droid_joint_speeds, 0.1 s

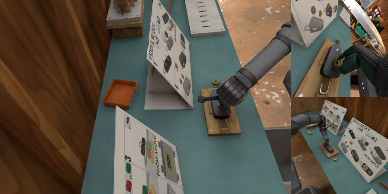R joints -11 43 22 72 -39 98 143, 491 106 62, 0 0 -100, -29 -96 0, 12, tips 12 22 105, 12 56 106, 5 36 62. Torso joints 463. Base. Camera 675 615 724, 10 -65 -76, -99 -2 -12

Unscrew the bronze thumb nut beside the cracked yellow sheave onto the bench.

[0.09, -0.39, 0.13, 0.66, -0.37, -0.58, -0.65, 1.00, 0.000, 0.014, -0.005, 0.005, -0.014, -0.004, 0.000, 0.000, 0.000, 0.000, 0.000, 0.000, 0.00]
